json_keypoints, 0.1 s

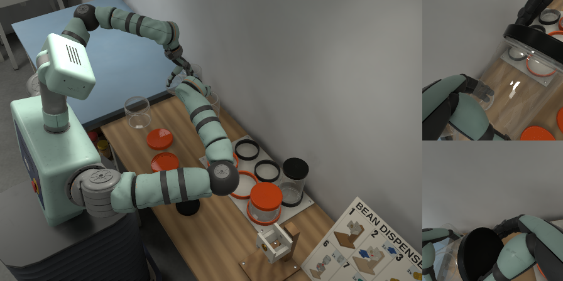R 521 36 293, -4 85 -52, 88 -22 -42, 77, tips 5 -8 103, 19 82 105, 4 83 106. L 520 128 238, -45 -16 -88, -88 23 41, 73, tips 10 4 104, 17 -83 106, 2 -80 107. Base. Camera 7 -872 1173, 37 57 -74, 84 -54 0
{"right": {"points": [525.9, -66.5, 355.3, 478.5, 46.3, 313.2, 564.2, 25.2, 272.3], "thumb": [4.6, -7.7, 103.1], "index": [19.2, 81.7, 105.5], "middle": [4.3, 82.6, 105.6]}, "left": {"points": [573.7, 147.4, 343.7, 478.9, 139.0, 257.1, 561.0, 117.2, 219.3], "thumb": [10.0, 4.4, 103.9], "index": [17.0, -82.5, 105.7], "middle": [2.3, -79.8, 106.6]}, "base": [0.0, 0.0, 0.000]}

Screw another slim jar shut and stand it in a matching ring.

{"right": {"points": [527.5, -63.7, 352.2, 488.7, 49.9, 311.4, 555.2, 27.9, 269.1], "thumb": [23.4, 37.4, 103.1], "index": [15.8, 44.8, 102.5], "middle": [3.7, 72.4, 105.6]}, "left": {"points": [572.2, 146.7, 346.3, 486.0, 135.8, 254.8, 555.7, 117.9, 224.5], "thumb": [17.0, -42.6, 98.9], "index": [16.9, -61.5, 107.7], "middle": [3.8, -58.6, 103.9]}, "base": [0.1, -0.1, 0.000]}
